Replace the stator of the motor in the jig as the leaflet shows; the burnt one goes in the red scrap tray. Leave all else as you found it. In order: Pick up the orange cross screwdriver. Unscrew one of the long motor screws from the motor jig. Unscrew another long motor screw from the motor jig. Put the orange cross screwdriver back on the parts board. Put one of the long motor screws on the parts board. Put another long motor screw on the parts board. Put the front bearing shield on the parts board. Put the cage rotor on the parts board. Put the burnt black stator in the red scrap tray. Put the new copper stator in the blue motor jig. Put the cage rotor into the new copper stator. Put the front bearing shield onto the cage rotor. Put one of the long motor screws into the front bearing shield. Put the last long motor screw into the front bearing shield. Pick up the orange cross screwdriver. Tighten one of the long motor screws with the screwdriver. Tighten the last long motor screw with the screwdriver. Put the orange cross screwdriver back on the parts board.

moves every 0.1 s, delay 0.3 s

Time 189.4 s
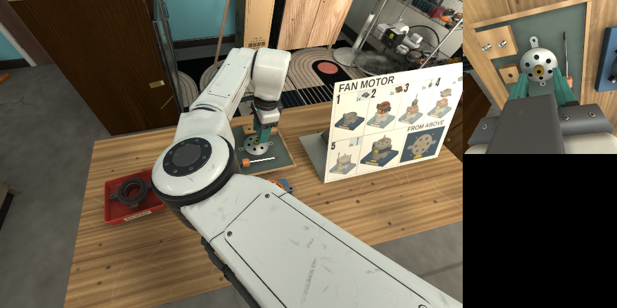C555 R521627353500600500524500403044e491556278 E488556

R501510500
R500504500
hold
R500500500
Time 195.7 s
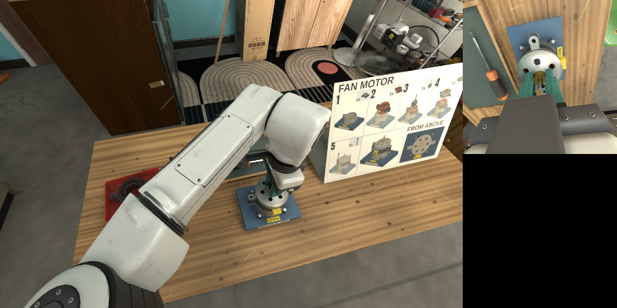C555 R525617303500600500524500403021e470559242 E488556

hold
hold
hold
hold
R500500500500500500515
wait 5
R500491499
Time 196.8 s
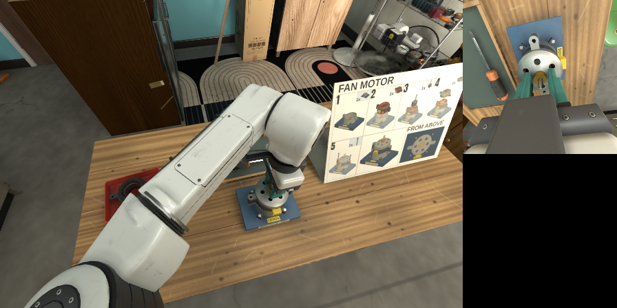C555 R525617303500600500524500403033e470559242 E488556

R500476499
R501465505500500500485
R502464516
R503477530
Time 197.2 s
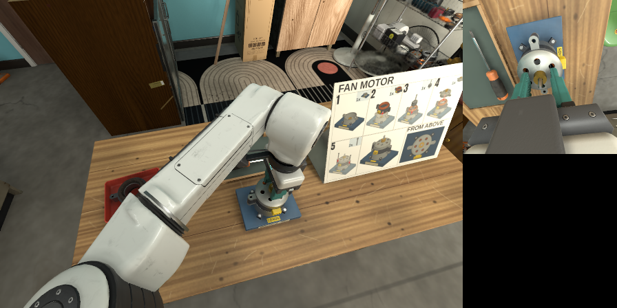C555 R525615303500600500524500403036e469557242 E488556

R505497544
R507511552e519498540
R507515555
R506514555
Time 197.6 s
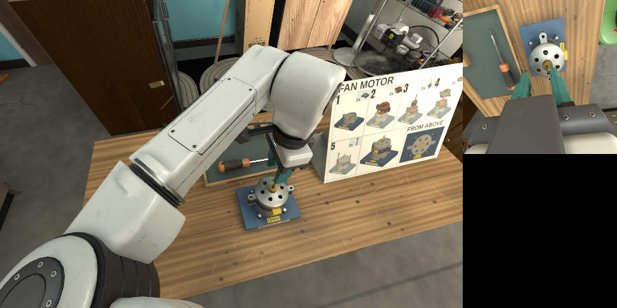C555 R526603309500600500524500403036e470552249 E488556

R506515555
R506515556
R506515556501499500500e533499537
R506515556e536497536
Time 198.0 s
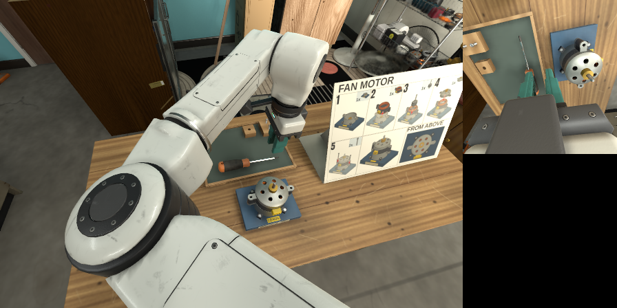C555 R529609334500600499524499403021e482552270 E488556

R506515555e540497535
R505517547
R503519534
R501519520
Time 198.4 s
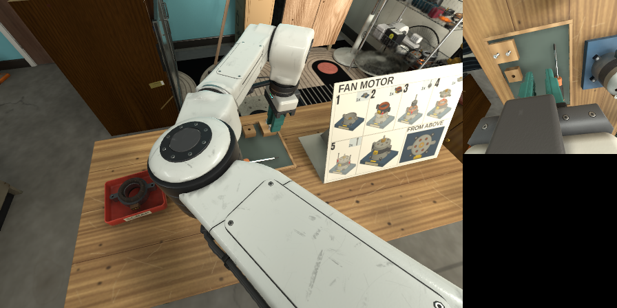C555 R531614355501600499525499403021e493552282 E488556

R500515508
R500509502
hold
R500501500
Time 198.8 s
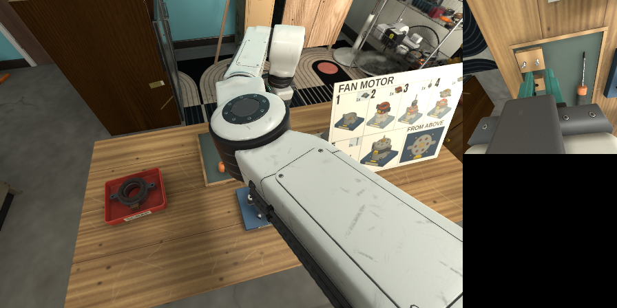C555 R532622370501600499525499403021e507552292 E488556

hold
hold
R500508499
R499517499
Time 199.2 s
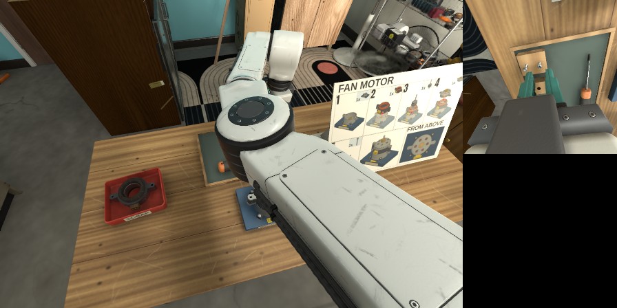C555 R532624370500600500525500403021e508554292 E488556

R500520500
R500517500
R500513500
R499508500
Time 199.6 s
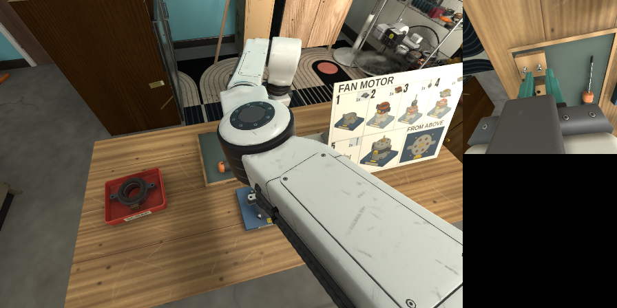C555 R532630370500600500525500403021e510556292 E488556

R500504500
hold
hold
R500499500500500500479
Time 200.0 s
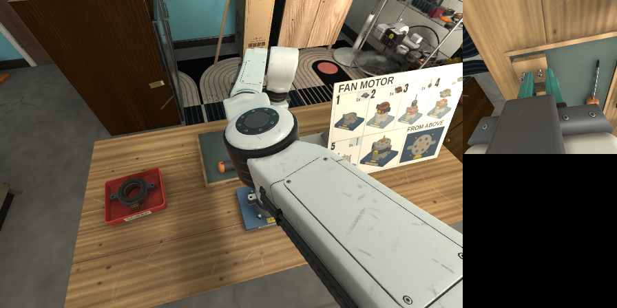C555 R532634370500600500525500403021e511558292 E488556

hold
hold
hold
hold
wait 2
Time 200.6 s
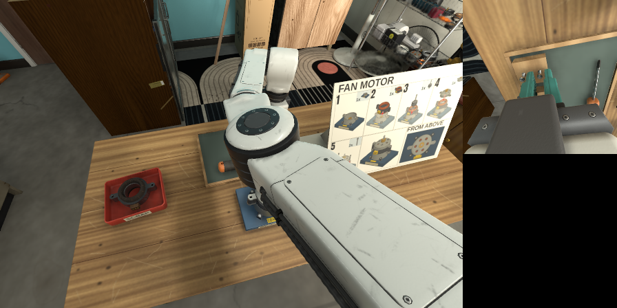C555 R532634370500600500525500403013e511558292 E488556

hold
R500489499
R500478499
R500471500e490484499
R499470498
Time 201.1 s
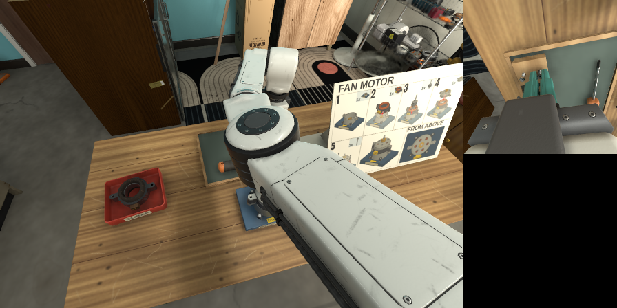C555 R532634370500600500525500403008e511558292 E488556

R495470483
R490472467500500500500
R486479454
R484485447e456500461
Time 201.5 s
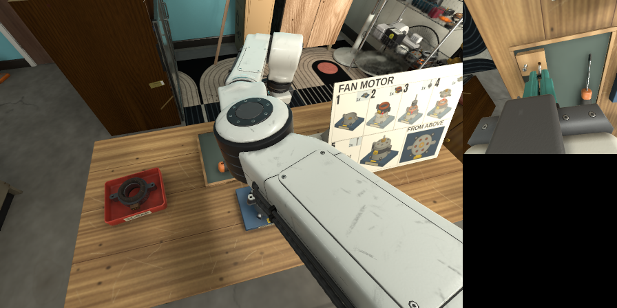C555 R532623370500600500525500403008e507553292 E488556

R483488444e459500459
R483488444e463500457
R484489444499501500500e467501456
R483489444e470500454
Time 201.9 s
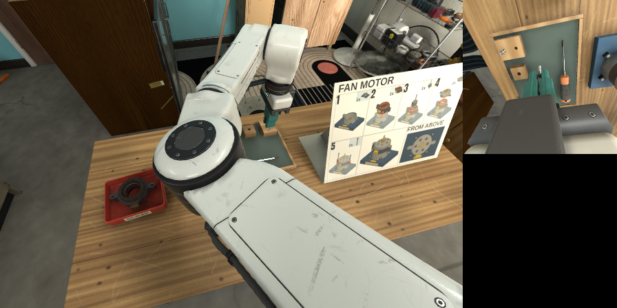C555 R526614350500600501525501403008e486552274 E488556

R483489444e473499453
R483489445e476498452
R484489444e479498450
R484490446e483499450
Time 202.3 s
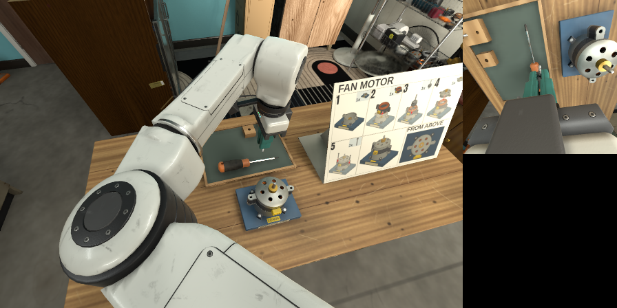C555 R519609327500600501524501403008e473552254 E488556

R488499458e488501458
R492509472
R496513487
R498510496
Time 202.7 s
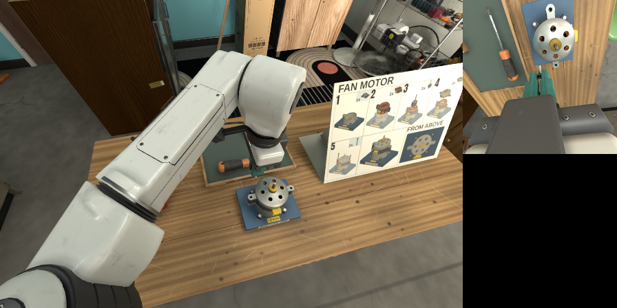C555 R513605307500600501524501403008e466551239 E488556

R500506499
hold
hold
hold
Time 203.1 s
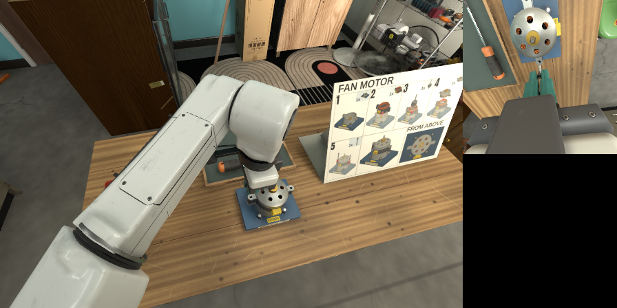C555 R511609299500600500524500403008e465554231 E488556

R500501500
R500503500
R500505500
R500505501
R500506500
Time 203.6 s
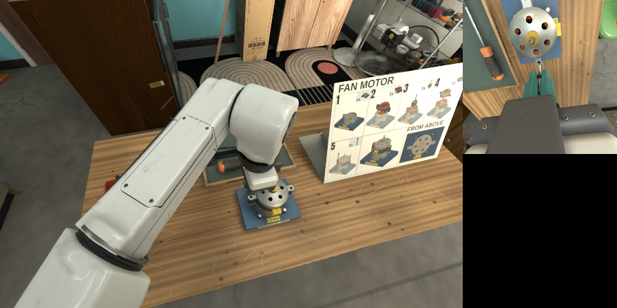C555 R511610299500600500524500403008e465554230 E488556

R500506500
R500506500
R500505500
R500505500500501500500
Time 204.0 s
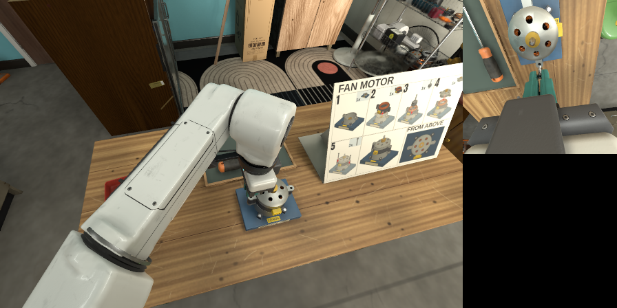C555 R511612299500600500524500403008e466555230 E488556

R500505500
R501506500
R501506500
R500506500
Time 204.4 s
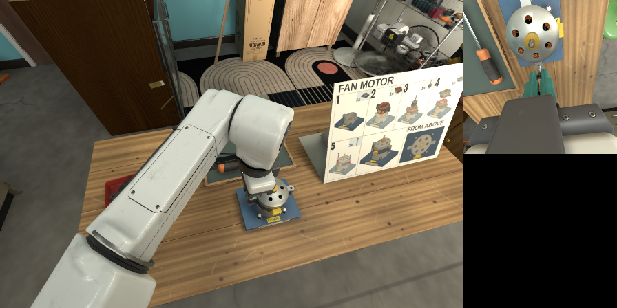C555 R511615299500600500523500403008e466557230 E488556

R500505499
R500505499
R500505500
R500506500
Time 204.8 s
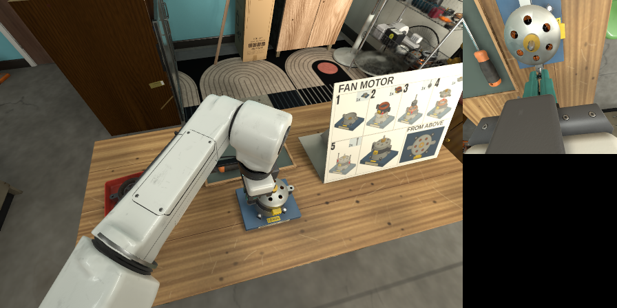C555 R511618299500600500523500403008e467558230 E488556

R500506500
R500506500
R500505500
R500505500
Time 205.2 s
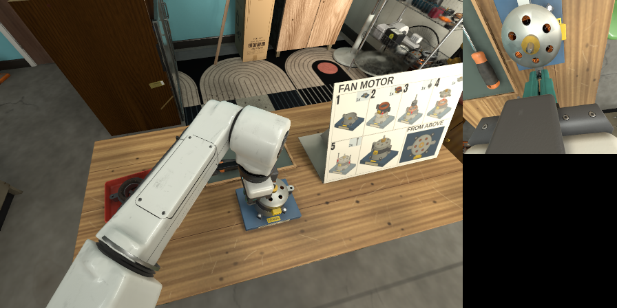C555 R511620299500600500523500403008e467560229 E488556

hold
R500500500
hold
hold
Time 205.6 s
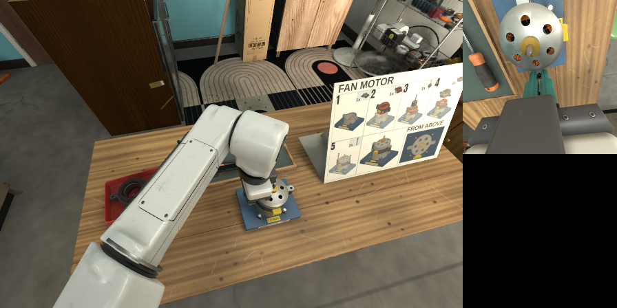C555 R511622299500600500523500403008e467560229 E488556

hold
hold
hold
R500500500500500500513
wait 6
R500490500
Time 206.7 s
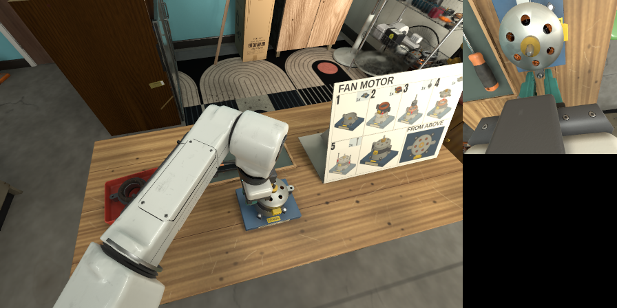C555 R511622299500600500523500403021e467561229 E488556

R500475500
R503469509
R507473524
R511485539
R513497548500499500500
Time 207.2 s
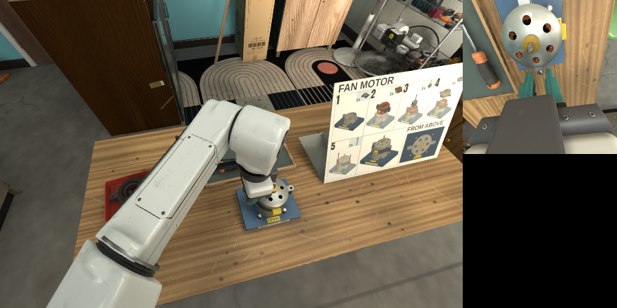C555 R511616300500600500523500403021e466557231 E488556

R514505552
R514507553e521498548
R514506554e523495547
R514506554e526496545
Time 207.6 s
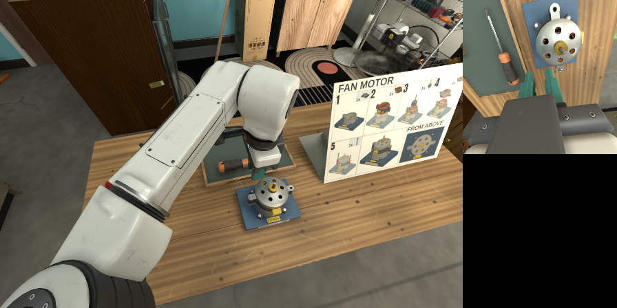C555 R516611316500600500524500403021e472555250 E488556

R515507554e530497544
R515507554e533497542
R514507553e536496541
R514507553e540495540
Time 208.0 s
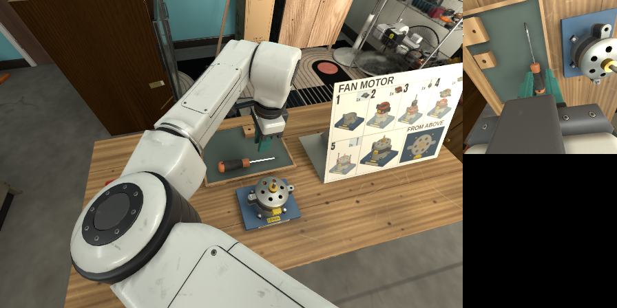C555 R521613336500600499524499403021e479554265 E488556

R514506553501499500500e545494540
R513506553e551492539
R511509544
R508514531
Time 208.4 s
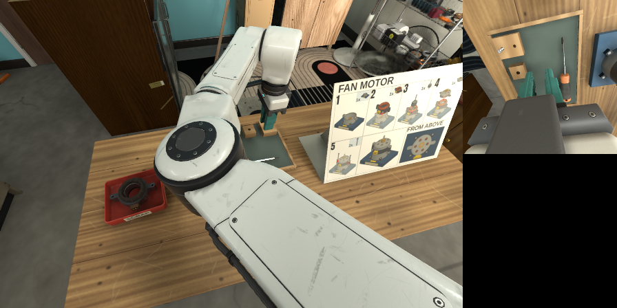C555 R527616358500600499524499403021e495552283 E488556

R503516517
R500514507
R499508501
R499503500
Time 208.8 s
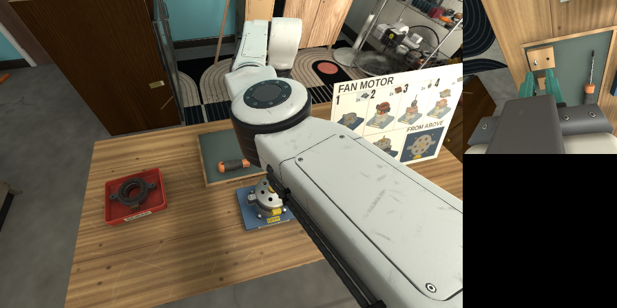C555 R532620376501600499524499403021e515550297 E488556

hold
hold
hold
R500509499
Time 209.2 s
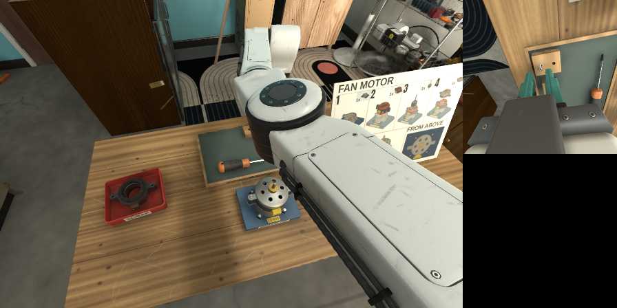C555 R532624378500600500524500403021e518551298 E488556

R500518499
R501521500
R500517500
R500512500
R500508500
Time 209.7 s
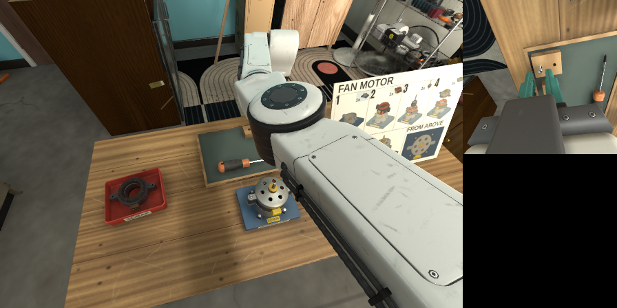C555 R532628378500600500524500403021e519553298 E488556

R501504500
hold
hold
R500499500500500500479
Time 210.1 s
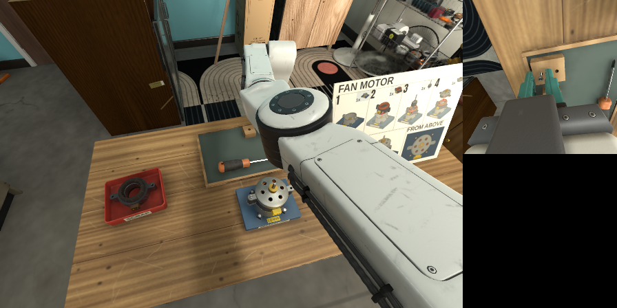C555 R532634378500600500524500403021e522556298 E488556

hold
hold
hold
hold
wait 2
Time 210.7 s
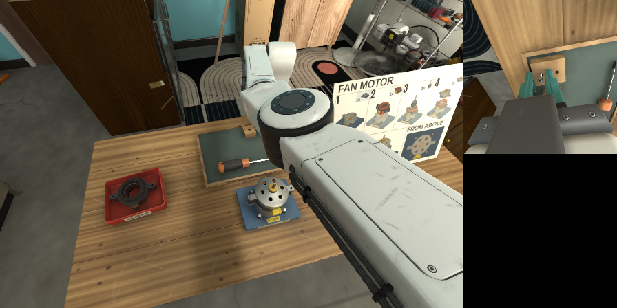C555 R532634378500600500525500403019e523556298 E488556

hold
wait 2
R500490499
R500479499
R499471500
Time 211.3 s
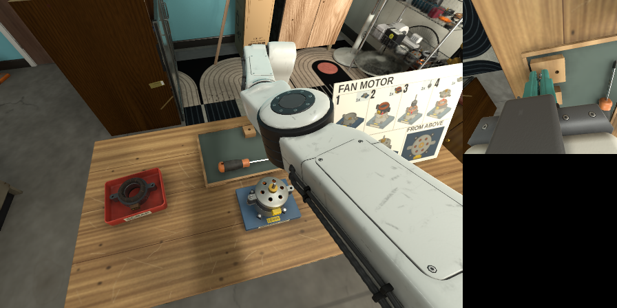C555 R532634378500600500524500403008e523556298 E488556

R500471498
R501471486e471490489
R503474470e458494481
R504480456
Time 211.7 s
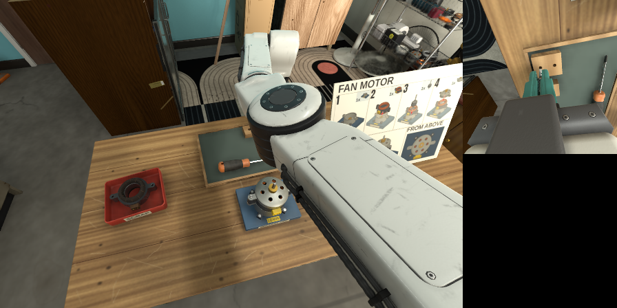C555 R532625378500600500525500403008e519553297 E488556

R506485448
R506489444499501500500
R506489443e465504468
R506489443e469503469
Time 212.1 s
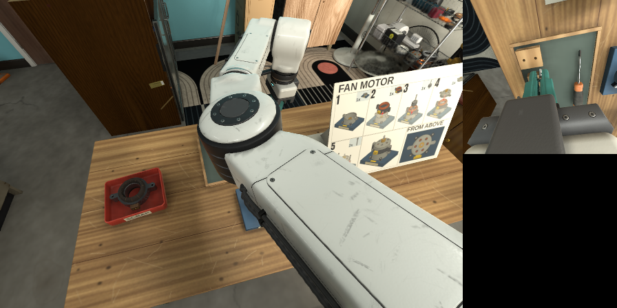C555 R533615365500600501525501403008e503551290 E488556

R506489443e472503469
R507490443e476504470
R507489443e478504470
R507489443e480503471
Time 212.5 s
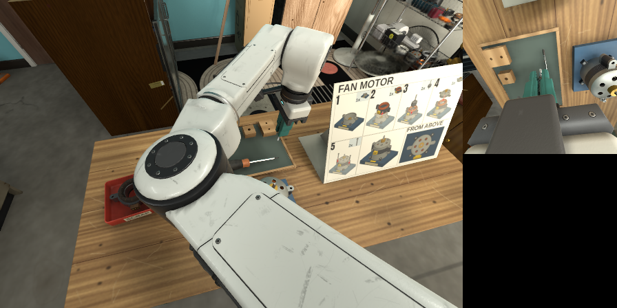C555 R536611341500600501524501403008e488553276 E488556

R506490444e482502472
R505497454
R504506468
R503510483
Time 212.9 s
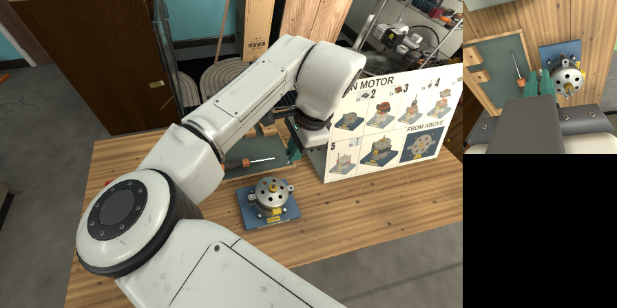C555 R538606318500600501524501403008e478554263 E488556

R501510494
R500506499
R500502500
R500500500500501500500
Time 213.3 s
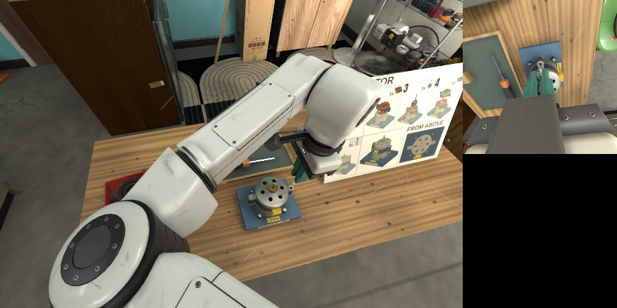C555 R540608306500600500524500403008e475557256 E488556

hold
hold
R500500500
R500503500
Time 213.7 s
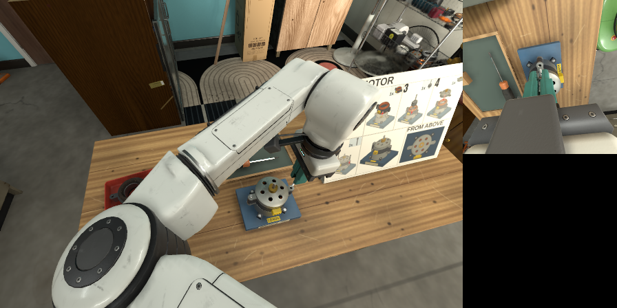C555 R540610306500600500523500403008e475557255 E488556

R500505500
R500506500
R500505500
R500505499
R501506499
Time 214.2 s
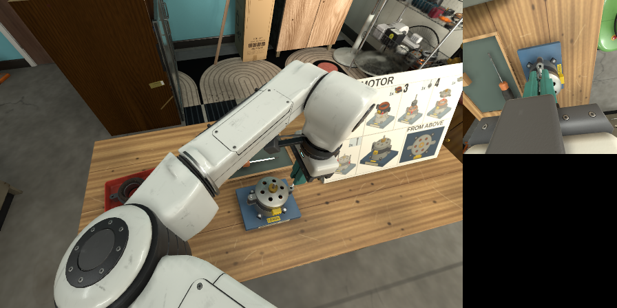C555 R540611306500600500523500403008e475558255 E488556

R501506500
R500505500
R500505500
R500506500
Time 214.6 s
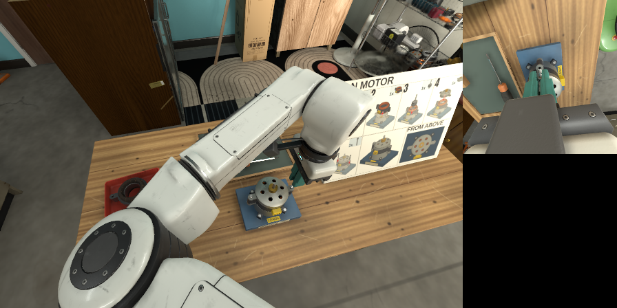C555 R540613306500600500523500403008e475559255 E488556

R500506500
R500505500
R500505500
R500506500
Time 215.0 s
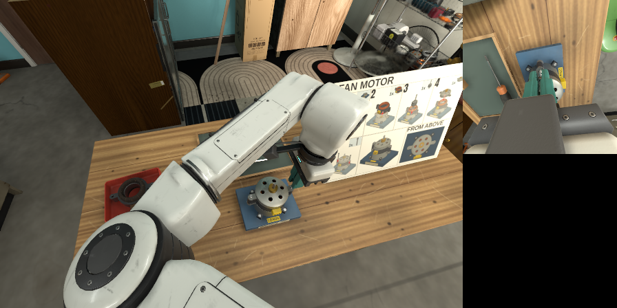C555 R540616306500600500523500403008e476561254 E488556

R500506500
R500505500
R500505500
R500506499
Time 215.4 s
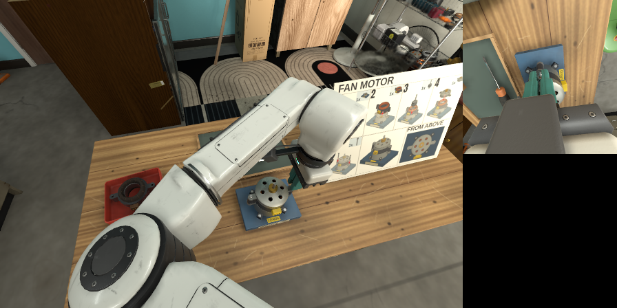C555 R540619306500600500523500403008e476562254 E488556

R500506499
R500505500
R500504500
hold
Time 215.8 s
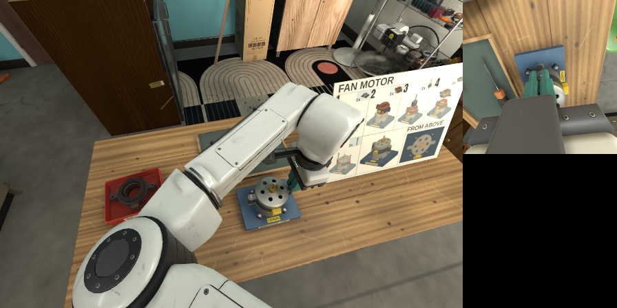C555 R540621306500600500523500403008e476564253 E488556

R500500500
hold
hold
hold
hold
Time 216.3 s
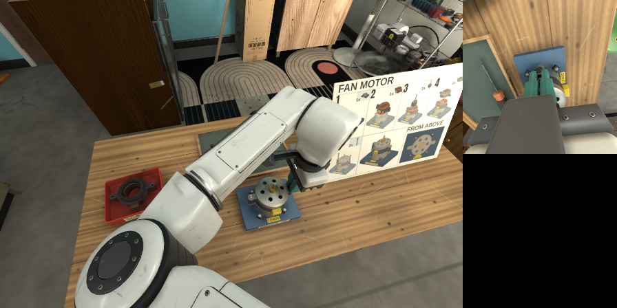C555 R540622306500600500523500403008e476564253 E488556

hold
R500500500500500500513
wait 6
R501490500
R501475500500500500527
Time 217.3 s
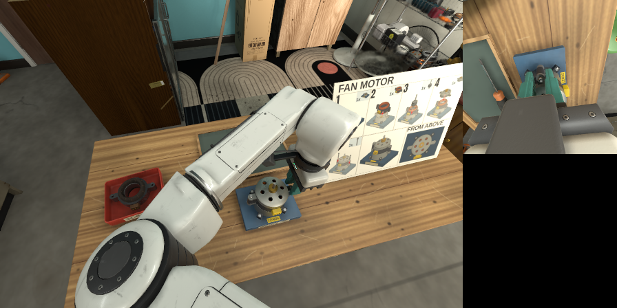C555 R540622306500600500523500403021e476564253 E488556

R496462502
R489457505
R477469513
R464491521
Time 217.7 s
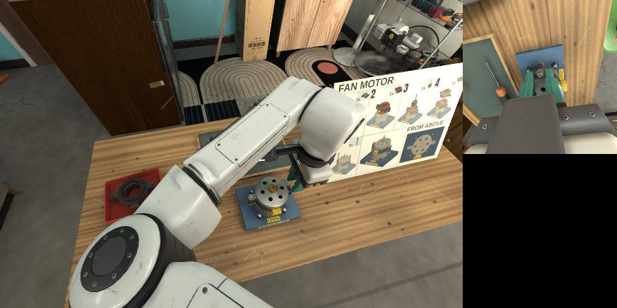C555 R539613307500600500523500403021e475560254 E488556

R455508526500499500500
R453513526e494496490
R453513526
R453513527
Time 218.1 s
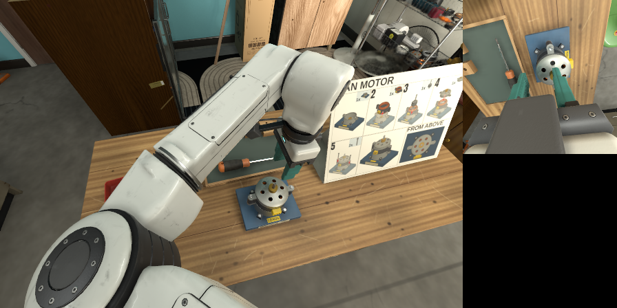C555 R528606313500600500523500403047e473555253 E488556

R454514527
R454515526
R464519520
R479523512
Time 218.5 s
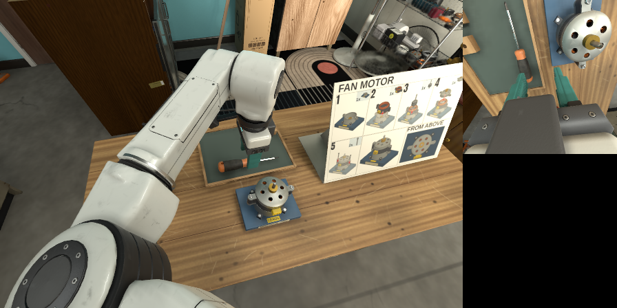C555 R506613325500600500523500403048e471554250 E488556

R493522505e504508502
R499516501e502504501
R500508500
hold
